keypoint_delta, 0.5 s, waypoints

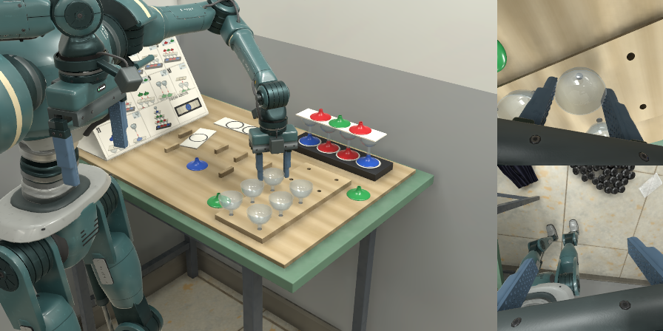R -220 391 756, 0 100 0, -37 0 -93, 110. L 51 731 1311, 1 100 0, 98 -1 20, 55. Base. Camera 807, -1 48 88, 100 1 0

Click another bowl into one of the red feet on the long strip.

R500500500 L525444544488500497511500502
